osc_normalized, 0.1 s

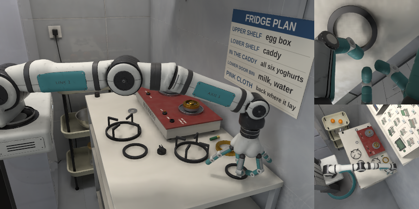R 770 -240 37, 0 -1 -100, -26 -96 1, 26, tips 0 -21 132, 113 -37 129, 12 17 133, -12 17 133, -112 -37 129. Base. Camera 239 -820 626, 31 85 -42, 94 -33 2

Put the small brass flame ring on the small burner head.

[0.001, 0.004, -0.019, 0.000, 0.000, 0.000, 0.67, 0.000, 0.000, 0.000, 0.000, 0.000, 0.000, 0.000, 0.000, 0.000, 0.000, 0.000, 0.000, 0.000, 0.000, 0.000, 0.000, 0.000, 0.000]
